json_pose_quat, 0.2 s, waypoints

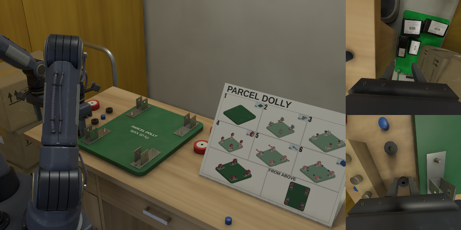R 395 100 771, 0 0 -100, -10 -100 0, 26. L 422 340 725, 0 0 -100, -7 100 0, 46. Base. Camera -411 -912 1550, 70 52 -50, 59 -81 -2
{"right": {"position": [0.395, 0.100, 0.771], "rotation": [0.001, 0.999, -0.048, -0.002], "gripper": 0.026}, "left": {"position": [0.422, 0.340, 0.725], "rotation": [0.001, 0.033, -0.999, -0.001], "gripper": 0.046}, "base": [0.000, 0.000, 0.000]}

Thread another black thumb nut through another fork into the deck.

{"right": {"position": [0.396, 0.100, 0.778], "gripper": 0.022}, "left": {"position": [0.424, 0.340, 0.734], "rotation": [0.001, 0.035, -0.999, 0.000]}, "base": [0.000, 0.000, -0.001]}
